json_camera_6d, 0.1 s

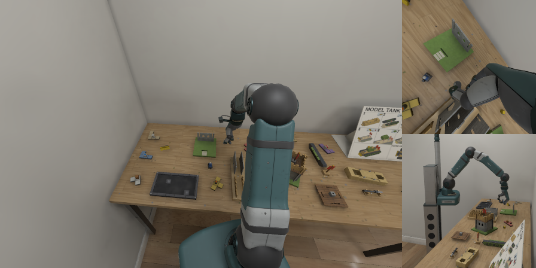R 158 58 831, 4 99 16, -6 -16 99, 0, tips 49 36 102, 20 35 106, 6 43 74. Base. Camera 1552, 0 -70 -71
{"arm": {"position": [0.158, 0.058, 0.831], "rotation": [-0.997, 0.052, -0.048, -0.056, -0.156, 0.986], "gripper": 0.000, "thumb": [0.049, 0.036, 0.102], "index": [0.020, 0.035, 0.106], "middle": [0.006, 0.043, 0.074]}, "base": [0.000, 0.000, 0.000]}

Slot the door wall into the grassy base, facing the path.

{"arm": {"position": [0.186, 0.078, 0.813], "rotation": [-0.988, -0.109, 0.111, 0.126, -0.142, 0.982], "gripper": 0.000, "thumb": [0.049, 0.036, 0.102], "index": [0.020, 0.035, 0.106], "middle": [0.006, 0.043, 0.074]}, "base": [0.000, 0.000, 0.000]}
